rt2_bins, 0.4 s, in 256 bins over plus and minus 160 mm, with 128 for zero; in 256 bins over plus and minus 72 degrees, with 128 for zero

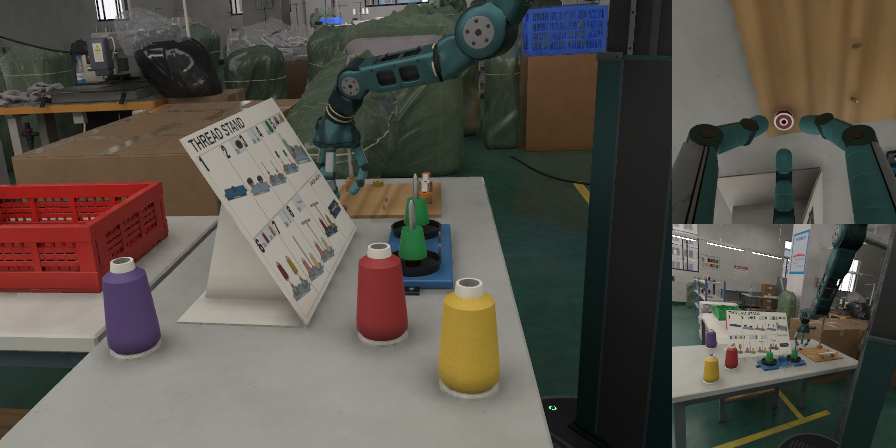R 323 -425 797, 0 0 -100, -23 97 0, 38, tips 0 -27 153, 24 14 153, -24 14 153. Base. Camera 941 764 1145, -43 -85 -30, -88 47 -6

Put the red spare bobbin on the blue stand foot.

0 129 128 106 128 128 128 190 128 128 128 128 128 128 128 128 128 128 128 128
